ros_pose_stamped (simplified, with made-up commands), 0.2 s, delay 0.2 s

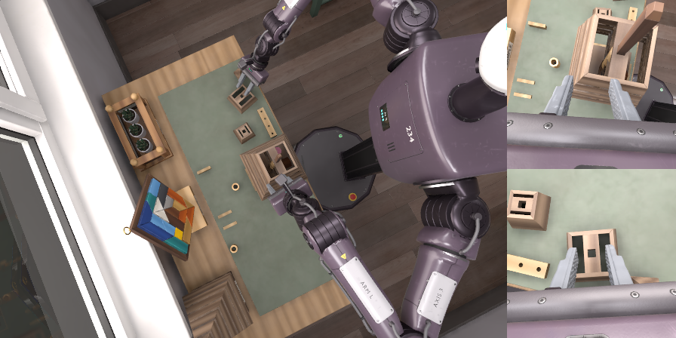R 475 -325 105, 47 32 -82, 56 -83 0, 34. L 423 79 321, 21 -47 -86, -92 -40 -1, 45. Base. Camera 504 125 1191, -2 -11 -99, -99 16 0
right_pose: {position: {x: 0.4754, y: -0.3250, z: 0.1047}, orientation: {x: -0.912, y: -0.278, z: -0.287, w: 0.090}}
right_gripper: {position: 0.0341}
left_pose: {position: {x: 0.4233, y: 0.0793, z: 0.3207}, orientation: {x: 0.806, y: -0.529, z: 0.226, w: 0.142}}
left_gripper: {position: 0.0445}
base: {forward: 0.0000, left: 0.0000, turn_left: 0.000}

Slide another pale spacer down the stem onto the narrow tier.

right_pose: {position: {x: 0.4759, y: -0.3243, z: 0.1047}, orientation: {x: -0.912, y: -0.278, z: -0.287, w: 0.089}}
left_pose: {position: {x: 0.4785, y: 0.1538, z: 0.2807}, orientation: {x: 0.852, y: -0.432, z: 0.268, w: 0.126}}
left_gripper: {position: 0.0483}
base: {forward: 0.0001, left: 0.0000, turn_left: 0.000}
